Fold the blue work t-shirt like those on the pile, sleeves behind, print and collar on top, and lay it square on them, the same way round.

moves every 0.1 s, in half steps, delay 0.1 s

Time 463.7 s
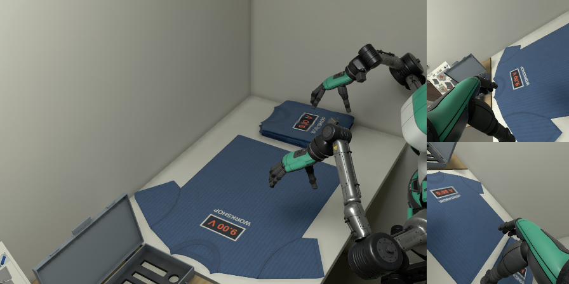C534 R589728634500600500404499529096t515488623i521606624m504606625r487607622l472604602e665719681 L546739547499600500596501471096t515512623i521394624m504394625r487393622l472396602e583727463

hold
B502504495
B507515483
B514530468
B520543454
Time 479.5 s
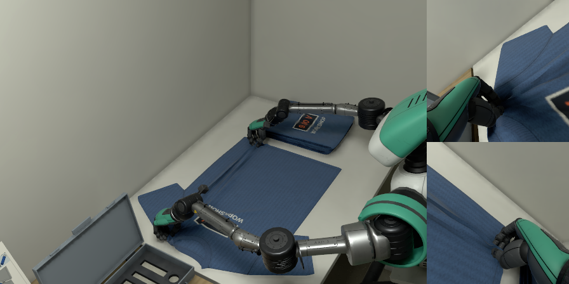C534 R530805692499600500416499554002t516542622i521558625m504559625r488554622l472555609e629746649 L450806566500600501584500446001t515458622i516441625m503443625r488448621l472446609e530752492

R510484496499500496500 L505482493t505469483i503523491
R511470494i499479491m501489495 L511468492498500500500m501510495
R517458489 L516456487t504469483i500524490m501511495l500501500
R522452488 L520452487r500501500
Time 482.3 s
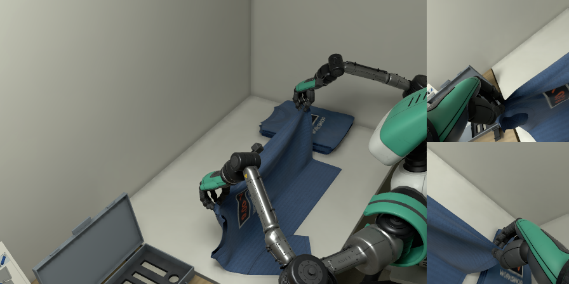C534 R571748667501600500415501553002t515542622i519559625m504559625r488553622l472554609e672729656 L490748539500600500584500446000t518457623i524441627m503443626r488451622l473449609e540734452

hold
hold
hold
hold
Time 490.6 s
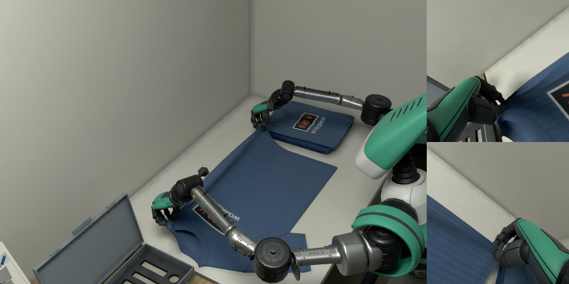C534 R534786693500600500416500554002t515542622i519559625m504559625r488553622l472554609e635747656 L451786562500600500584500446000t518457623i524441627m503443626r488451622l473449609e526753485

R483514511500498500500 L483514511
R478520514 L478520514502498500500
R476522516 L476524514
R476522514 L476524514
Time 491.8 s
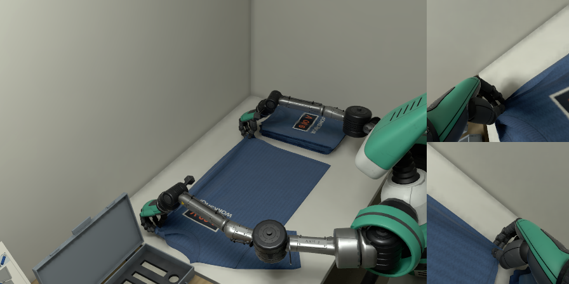C534 R521801700500600500415500553002t515542622i519559625m504559625r488553622l472554609e617753647 L439801570500600500585500447000t518457623i524441627m503443626r488451622l473449609e527756505

L496508503
R498500500
hold
hold
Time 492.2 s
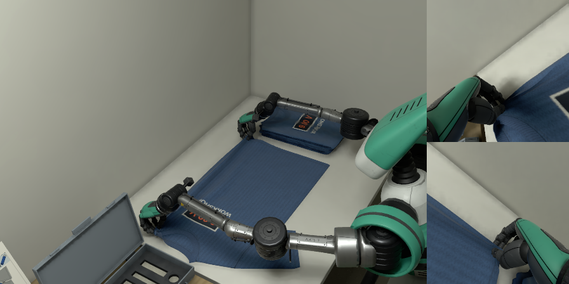C534 R520802700500600500416500554002t515542622i519559625m504559625r488553622l472554609e614754645 L438802571500600500585500447000t518457623i524441627m503443626r488451622l473449609e527757508

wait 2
Rt505531483 L500498500
R502496500t503523489i501484494m500492497r500502500l500502500 L500496500t501476488i496520492m501510495r500498500l499498500
Rt501506498i502494498m500497499r500505500l500506500 Lt498495497i497507496m501502497r500492500l499492500
R500496500t500493502i501501500m500501500r500507500l500506500 L500496500t497505501i498502498m501500499l500494500
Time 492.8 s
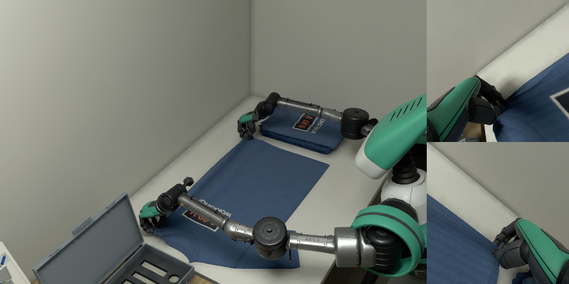C534 R520802700500600500416500554003t516541622i520559625m504559625r488554622l472556609e614754645 L438802571500600500585500447000t518457623i523441627m503443626r488449622l472448609e527757508

R500496500t499488502i500505500m500505500r500508500l499509500 L500496500t497513502i499495499m501494500r500492500l500492500
Rt499491501i500502500m500502500r500504500l500504500 Lt498509501i499498500m500497500r500496500
R500496500t499490500i500506500m500506500r500507500l500507500 L500496500t499510500i500493500m500494500r500492500l500492500
R500496500t500498500i500502500m500502500r500503500l501502500 Lt500502500i500499500m500499500r500496500l500496500
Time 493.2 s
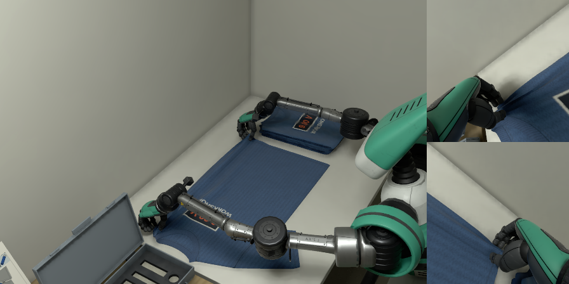C534 R520802700500600500416500554016t515531624i521562625m504562625r488562622l472564609e614754645 L438802571500600500585500447014t515468624i521439625m504439625r488440621l472439609e527756508

Rt500494500i500507500m500507500r500507500l500507500 L502496500t501506500i500494500m500494500r500493500l500492500
R502496500t500498500i500503500m500503500r500503500l500503500 L502496500t501502500i500497500m500497500r500497500l500496500
Rt500493500i500507500m500507500r500507500l500507500 Lt500507500i500492500m500492500r500493500l500492500
R500496500 L500496500t500506500i500493500r500494500l500494500
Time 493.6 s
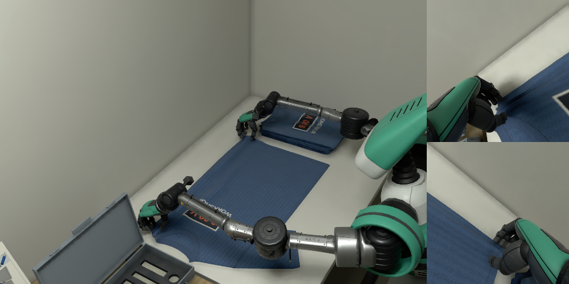C534 R520801700500600500416500554028t515526624i521568625m504568625r488569622l472570609e614753645 L438801571500600500585500447024t515473624i521434625m504434625r488433622l472431609e527756508

L500496500m500495500r500495500
R500498498
hold
hold
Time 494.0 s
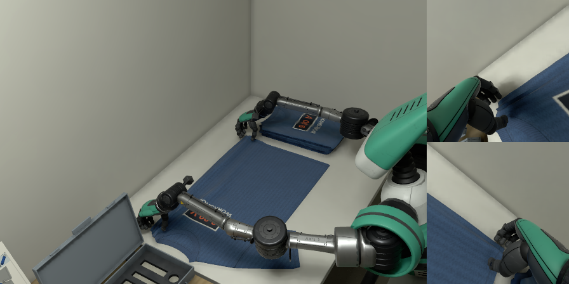C534 R520801700500600500416500554037t515521624i521572625m504573625r488573622l472575609e614753645 L438801571500600500585500447036t515478624i521427625m504428625r488427622l472425609e527756508

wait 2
R500492500 L502494500
R500486500 L502486500
R502476498 L502476498
R504472497 L502472498
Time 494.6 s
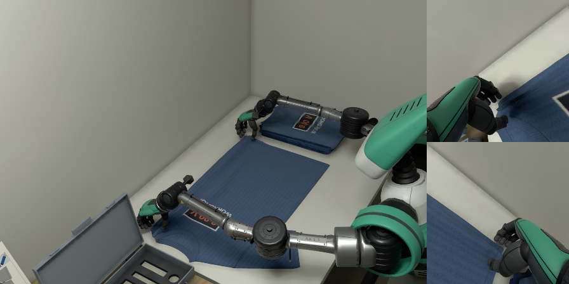C534 R520800700500600500416500553037t515521624i521572625m504573625r488573622l472575609e614753645 L438800571500600500585500447036t515478624i521427625m504427625r488427622l472425609e527756508

R504468497 L504468497
R506468497e511480508 L506468497500502500500
R507470495e518482511 L509470494
R513476492t500499500i500502500m500502500r500502500l500502500e527488516 L515476492t500502500i500499500m500498500r500498500l500498500
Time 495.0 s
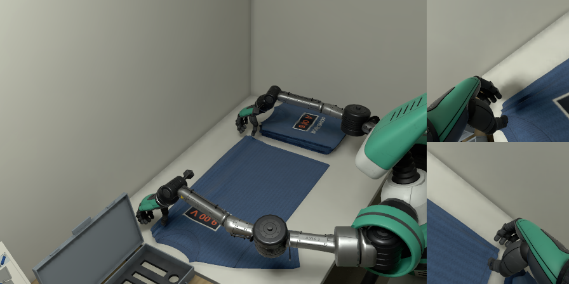C534 R521794699500600500415500553037t515521624i521572625m504573625r488573622l472575609e615750646 L439794570500600500584500446036t515478624i521427625m504427625r488427622l472425609e527753506

R527480481e549492531 L528478483e495494444
R544484473t500498500i500502500m500502500r500502500l500503500e575492539 L546482472t500503500i500498500m500498500r500497500l500497500
R563486462t501497500i500502500m500502500r500502500e592494544 L565484461i500498500m500498500
R572490454498500500500i500502500m500502500r500502500l500502500e597496539 L574490456500500498500t500503500i500497500m500498500r500498500l500498500
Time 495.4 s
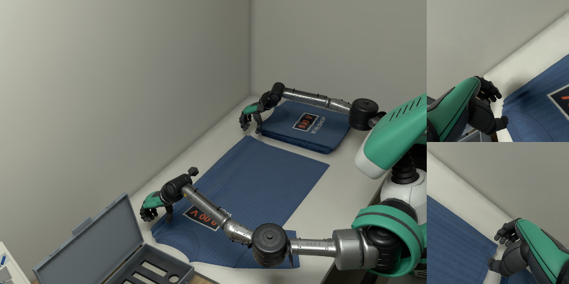C534 R526789696500600501416500554040t514520624i521574625m504575625r487575622l472577609e625747652 L444789567500600500584501446040t515480624i521426625m504425625r488425622l472423609e525753495

R575494452t500497500i500502500m500502500r500502500l500502500e596498531 L576492456498500498500t500503500i500497500m500498500r500498500l500498500
R573496452i500502500m500502500r500502500l500503500 L576494456m500498500r500498500l500498500
R571500452t500497500i500503500m500503500r500503500l500503500 L574500456t500503500i500498500m500497500r500497500l501497500
R569504453 L572506456i500498500
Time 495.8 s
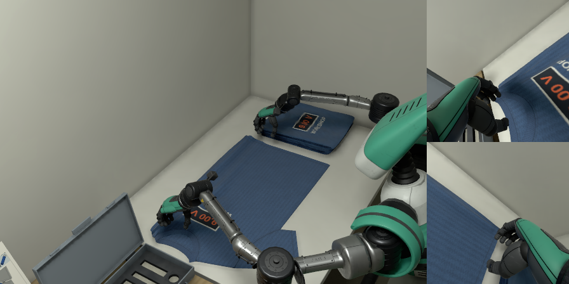C534 R541788687499600501416499554046t515517624i521577625m504577625r487577622l472580609e645747659 L459788558499600500584501446046t515483624i521423625m504423625r488422622l472421609e528754475

R569512453t500497500i500503500m500503500r500503500l500503500 L570512458t500503500i500497500m500497500r500497500l500497500
R570518455l500502500 L570518458
R566524457t500497500i500503500m500503500r500503500l500503500 L567522461t500503500i500497500m500497500r500497500l500497500
R559526460 L559526464
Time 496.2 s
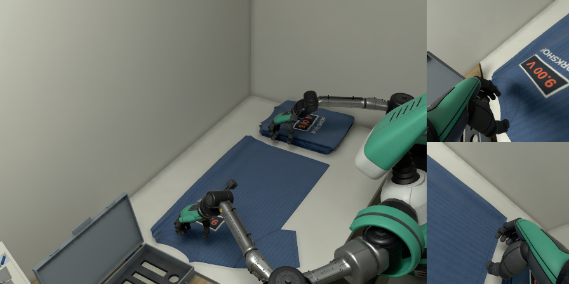C534 R555790677499600501416499554052t515514624i521580625m504581625r487581622l472583609e661749660 L473790549499600500584501446052t515487624i521420625m504419625r488419622l472417609e533756460

R544526471t500496500i500503500m500503500r500503500l500503500 L544528473t500503500i500497500m500497500r500497500l500497500
R531526479t500497500 L531526481
R520530487 L520528489
R515532492 L515530492
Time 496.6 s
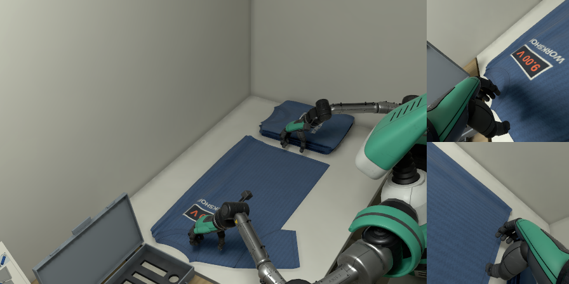C534 R565795670499600501416499554059t515510624i521583625m504584625r487584622l472587609e671751659 L483795543500600501584500446058t514490624i521417625m504416625r487416622l472413609e539756451

R509528494 L509528494
R506524497e506498499 L506524497
R504518497 L504520497
R502512500 L502514498
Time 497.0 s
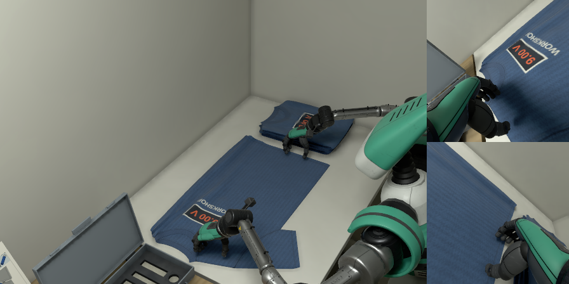C534 R567801669500600500416500554060t515509624i521584625m504584625r487584622l472587609e673752658 L486801542500600500584500446059t514490624i521416625m504416625r487416622l472413609e540757449

hold
R500502500 L500502500
hold
hold
hold
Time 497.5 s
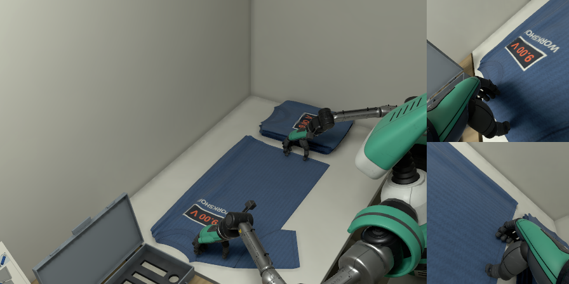C534 R567803669500600500416500554060t515509624i521584625m504584625r487584622l472587609e673752658 L486803542500600501584500446059t514490624i521416625m504416625r487416622l472413609e540757449

R500502500 L500502500
R500504500 L500504500
R500506500 L500506500
R500506500 L500506500
R500506500 L500506500
